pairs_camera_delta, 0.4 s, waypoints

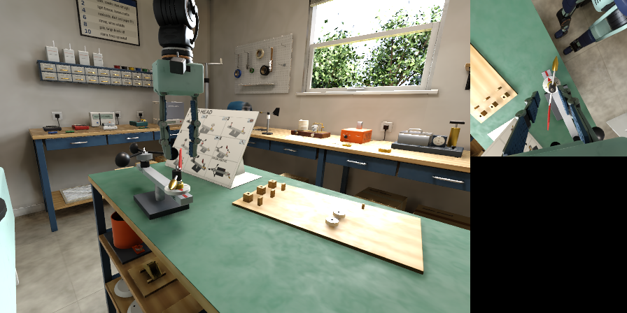R -125 -19 517, -2 97 23, -87 9 -48, 46. Base. Camera 294, 2 -97 -23

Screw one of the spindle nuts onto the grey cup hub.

position x=+137 y=-11 z=-5 rotation rx=+0.7 ry=-27.1 rz=-5.9
